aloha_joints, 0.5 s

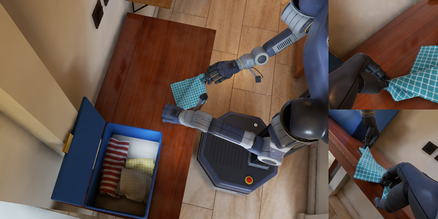R joints -51 -52 11 109 48 14 -34, 296 -118 12, 46 26 -85, 74 42 53, 36, tips 15 21 125, 21 72 125, 4 73 125, -12 73 122, -28 75 109. L joints 31 -5 -38 104 11 -56 -5, 455 92 30, 10 -19 -98, -97 19 -13, 0, tips 13 -41 125, 21 -51 126, 4 -49 126, -12 -47 122, -28 -49 109. Torso joints 620. Base. Camera 401 558 1233, 7 -37 -93, -97 -23 2
[0.539, -0.092, -0.657, 1.819, 0.186, -0.982, -0.095, 0.00, 0.013, -0.041, 0.125, 0.021, -0.051, 0.126, 0.004, -0.049, 0.126, -0.012, -0.047, 0.122, -0.028, -0.049, 0.109, -0.886, -0.906, 0.188, 1.900, 0.838, 0.241, -0.597, 0.38, 0.015, 0.021, 0.125, 0.021, 0.072, 0.125, 0.004, 0.073, 0.125, -0.012, 0.073, 0.122, -0.028, 0.075, 0.109, 0.620, 0.000, 0.000, 0.000]

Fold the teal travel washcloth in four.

[0.540, -0.061, -0.656, 1.796, 0.195, -0.983, -0.080, 0.00, 0.019, -0.075, 0.108, 0.019, -0.032, 0.117, 0.005, -0.038, 0.121, -0.012, -0.048, 0.122, -0.028, -0.050, 0.109, -0.886, -0.906, 0.188, 1.900, 0.839, 0.241, -0.596, 0.37, 0.015, 0.021, 0.124, 0.021, 0.073, 0.125, 0.004, 0.073, 0.125, -0.013, 0.073, 0.122, -0.027, 0.075, 0.109, 0.620, 0.000, 0.000, 0.000]
